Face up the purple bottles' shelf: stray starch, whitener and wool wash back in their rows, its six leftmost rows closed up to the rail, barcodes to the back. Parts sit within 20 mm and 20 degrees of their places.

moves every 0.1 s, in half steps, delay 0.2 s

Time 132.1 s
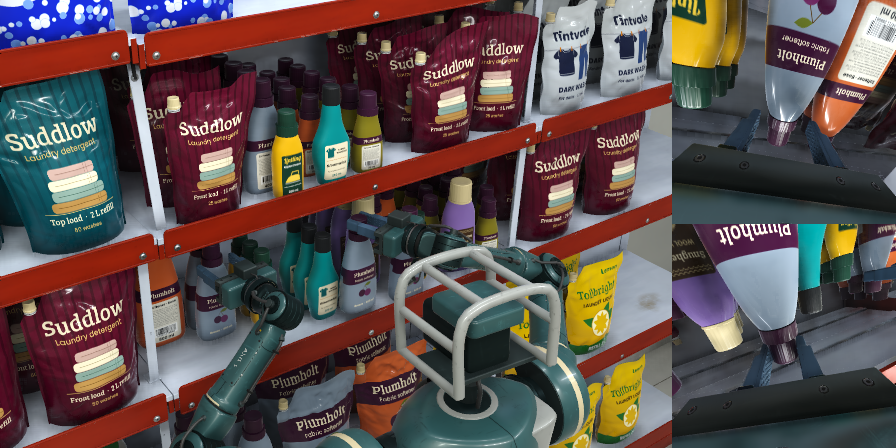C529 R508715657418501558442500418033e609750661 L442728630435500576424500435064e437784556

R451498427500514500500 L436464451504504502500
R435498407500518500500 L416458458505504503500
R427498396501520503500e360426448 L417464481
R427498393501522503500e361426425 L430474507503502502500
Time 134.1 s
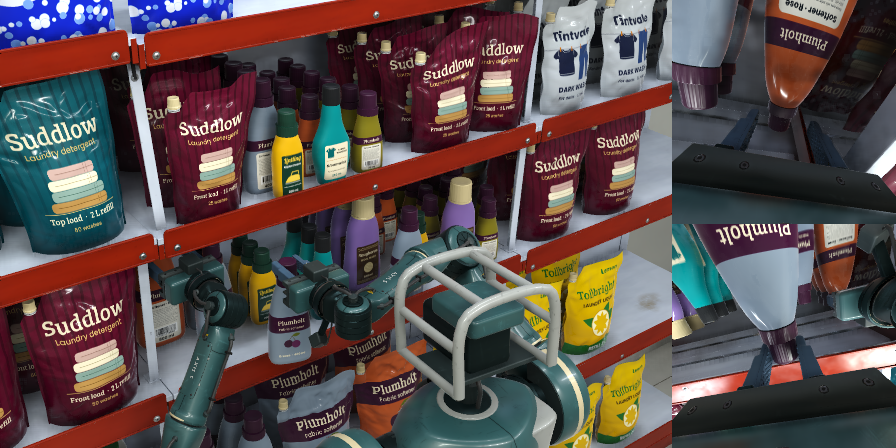C529 R475714609443501582418500443033e555715622 L416717624436495577423500436068e432782545

L473500536
L482500524
L490500515
hold
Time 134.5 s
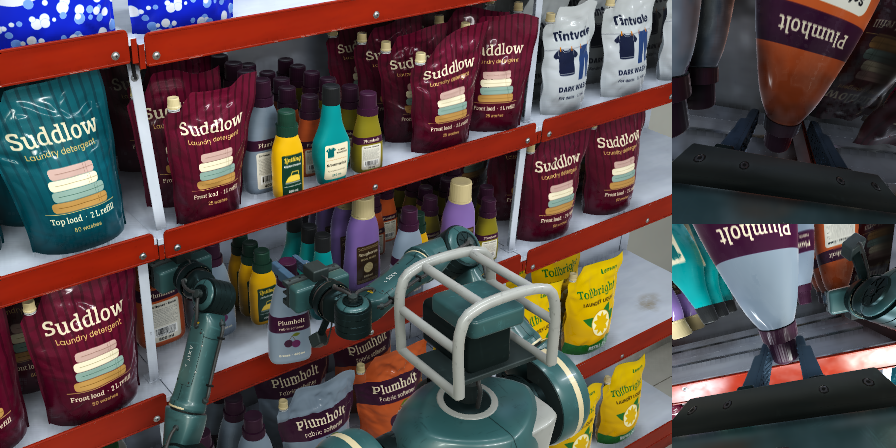C529 R475714609443501582418500443033e555715622 L410717633435495576424500435068e434781549

hold
L500500500500500500460
L500500500500500500460
L500500500500500500460
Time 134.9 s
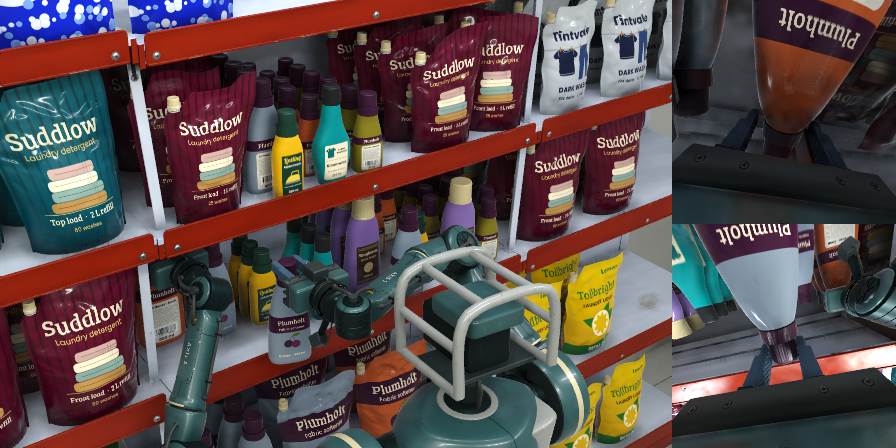C529 R475714609443501582418500443033e555715622 L409717634435495576424500435068e434781550

L500498500500500500460
L498500499500500500460
L499500497500500500490
L499500497500500500490
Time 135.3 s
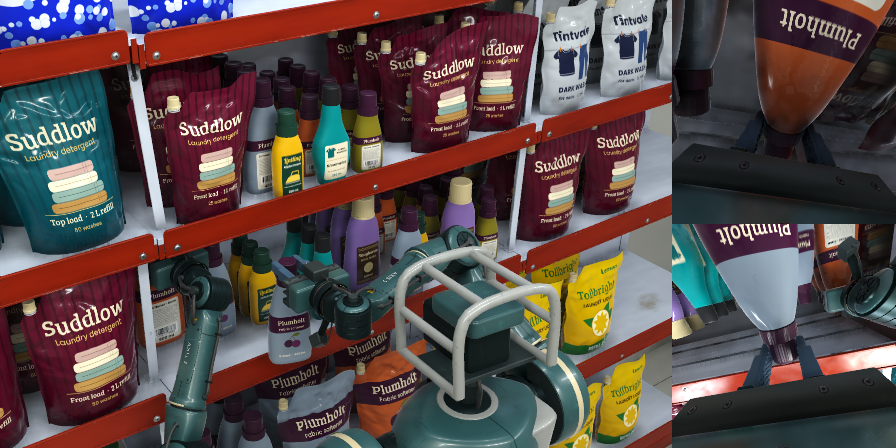C529 R476714609443501582418500443033e555715622 L409717635435495576424500435048e434781550

L498500499500498500490
hold
L500500500500500500500
hold
